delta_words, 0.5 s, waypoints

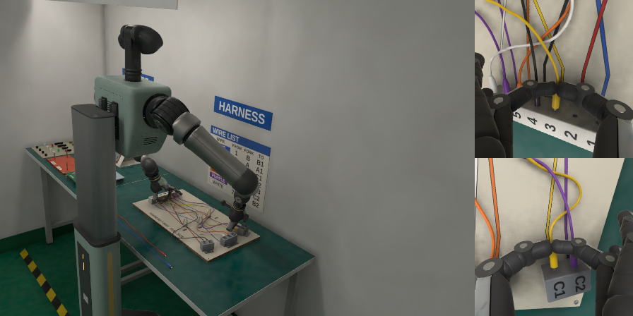R 62 945 1599, -10 93 35, 48 -27 83, 0, tips 0 -10 129, 23 79 145, 0 4 132, -23 78 145. L -305 943 1823, 36 91 19, -70 40 -59, 0, tips 0 12 130, 23 -84 142, 0 -3 132, -23 -84 142. Base. Camera 977, 3 34 94, 100 -9 0

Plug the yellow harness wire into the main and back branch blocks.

R right 13 near 7 tipaway 0t500519486i500500500m500471474r500500500 L left 11 down 2 away 12 tipaway 1 ccw 1 tipleft 1t500482487i500502501m500527476r500501500 B500500501
